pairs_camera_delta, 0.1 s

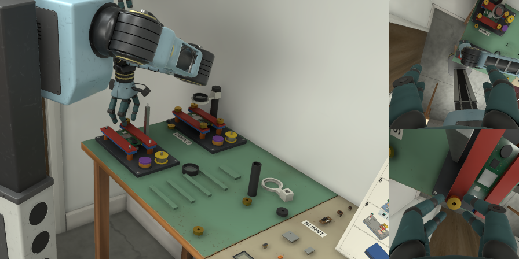R -230 -37 1572, -8 89 45, -43 38 -82, 33, tips 19 -25 131, 19 25 131, -19 24 131, -19 -24 131. L -258 -384 1430, -8 89 45, 86 29 -42, 112, tips 19 66 131, 19 -66 131, -19 -66 131, -19 66 131. Base. Camera 759, 8 -89 -45

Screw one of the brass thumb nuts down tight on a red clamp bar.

R: position x=-1 y=+3 z=-5 rotation rx=+3.2 ry=-35.2 rz=-17.7 grip=+1 thumb thumb_x=+0 thumb_y=-1 thumb_z=+0 index index_x=+0 index_y=+0 index_z=+0 middle middle_x=+0 middle_y=+0 middle_z=+0 ring ring_x=+0 ring_y=+0 ring_z=+0 | L: position x=+0 y=+0 z=+0 | base forward=+0 left=+0 turn_left=+0.0
